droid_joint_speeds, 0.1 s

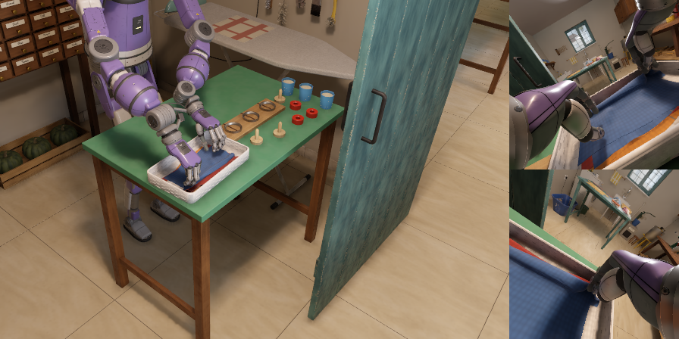R joints 76 31 -78 36 75 -32 4, 651 -325 851, 0 0 -100, 100 2 0, 0, tips 12 52 119, 21 48 123, 2 56 125, -13 49 122. L joints 64 -8 -88 49 -11 -52 99, 573 -149 843, 37 -14 -92, -93 -1 -37, 29, tips 15 -24 125, 21 -68 125, 4 -68 125, -13 -69 122. Torso joints 511. Base. Camera 1549 -1184 1853, -47 63 -61, 77 63 5

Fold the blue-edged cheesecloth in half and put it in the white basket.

[0.00, -0.13, 0.08, -0.25, 0.13, 0.01, -0.25, 1.00, 0.000, 0.000, 0.000, 0.000, 0.000, 0.000, 0.000, 0.000, 0.000, 0.000, 0.000, 0.000, 0.03, 0.05, 0.03, 0.13, 0.05, -0.08, -0.07, 0.71, 0.000, 0.000, 0.000, 0.000, 0.000, 0.000, 0.000, 0.000, 0.000, 0.000, 0.000, 0.000, 0.000, 0.000, 0.000, 0.00]
